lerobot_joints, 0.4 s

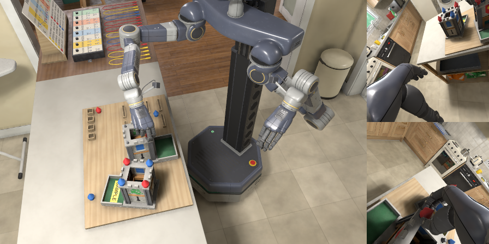R joints 18 95 -90 67 111 -56 -32, 570 42 202, 7 3 -100, 25 97 5, 14, tips 15 32 124, 24 62 125, 6 60 125, -11 43 56, -22 42 51. L joints -78 -66 147 121 90 -113 5, 275 411 279, 0 0 -100, -100 0 0, 96, tips 15 12 123, 21 -106 124, 4 -106 125, -13 -107 122, -28 -104 102. Torso joints 544. Base. Camera 970 745 1219, -41 -49 -77, -74 67 -3
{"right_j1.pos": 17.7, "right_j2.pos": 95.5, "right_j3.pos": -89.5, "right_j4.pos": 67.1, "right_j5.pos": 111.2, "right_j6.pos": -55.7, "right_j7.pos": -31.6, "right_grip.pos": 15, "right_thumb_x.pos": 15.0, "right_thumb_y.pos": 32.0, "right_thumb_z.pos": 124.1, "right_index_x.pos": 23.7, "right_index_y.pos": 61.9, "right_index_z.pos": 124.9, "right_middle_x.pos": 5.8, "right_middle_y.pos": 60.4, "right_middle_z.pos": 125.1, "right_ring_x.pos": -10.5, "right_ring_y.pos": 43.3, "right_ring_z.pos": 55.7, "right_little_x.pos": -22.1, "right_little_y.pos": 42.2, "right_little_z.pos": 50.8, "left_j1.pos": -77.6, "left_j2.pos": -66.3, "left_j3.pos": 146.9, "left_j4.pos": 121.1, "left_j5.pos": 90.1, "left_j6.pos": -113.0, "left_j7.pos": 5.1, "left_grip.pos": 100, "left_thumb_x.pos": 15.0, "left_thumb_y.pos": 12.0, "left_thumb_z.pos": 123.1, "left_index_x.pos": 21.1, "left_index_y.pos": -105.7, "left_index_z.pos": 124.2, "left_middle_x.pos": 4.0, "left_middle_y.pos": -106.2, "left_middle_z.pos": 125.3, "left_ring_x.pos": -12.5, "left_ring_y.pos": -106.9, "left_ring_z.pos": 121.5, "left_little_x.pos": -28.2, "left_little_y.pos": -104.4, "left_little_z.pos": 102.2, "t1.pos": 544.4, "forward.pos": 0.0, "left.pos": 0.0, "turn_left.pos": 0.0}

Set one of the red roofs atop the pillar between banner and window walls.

{"right_j1.pos": 17.8, "right_j2.pos": 95.2, "right_j3.pos": -89.9, "right_j4.pos": 67.6, "right_j5.pos": 110.5, "right_j6.pos": -55.1, "right_j7.pos": -31.4, "right_grip.pos": 0, "right_thumb_x.pos": 15.4, "right_thumb_y.pos": 44.8, "right_thumb_z.pos": 120.2, "right_index_x.pos": 22.8, "right_index_y.pos": 56.1, "right_index_z.pos": 123.1, "right_middle_x.pos": 5.6, "right_middle_y.pos": 53.8, "right_middle_z.pos": 122.5, "right_ring_x.pos": -10.7, "right_ring_y.pos": 43.6, "right_ring_z.pos": 55.4, "right_little_x.pos": -21.7, "right_little_y.pos": 42.2, "right_little_z.pos": 50.9, "left_j1.pos": -77.6, "left_j2.pos": -66.3, "left_j3.pos": 146.9, "left_j4.pos": 121.1, "left_j5.pos": 90.1, "left_j6.pos": -113.0, "left_j7.pos": 5.1, "left_grip.pos": 100, "left_thumb_x.pos": 15.0, "left_thumb_y.pos": 12.0, "left_thumb_z.pos": 123.1, "left_index_x.pos": 21.1, "left_index_y.pos": -105.7, "left_index_z.pos": 124.2, "left_middle_x.pos": 4.0, "left_middle_y.pos": -106.2, "left_middle_z.pos": 125.3, "left_ring_x.pos": -12.5, "left_ring_y.pos": -106.9, "left_ring_z.pos": 121.5, "left_little_x.pos": -28.2, "left_little_y.pos": -104.4, "left_little_z.pos": 102.2, "t1.pos": 544.4, "forward.pos": 0.0, "left.pos": -0.1, "turn_left.pos": 0.0}
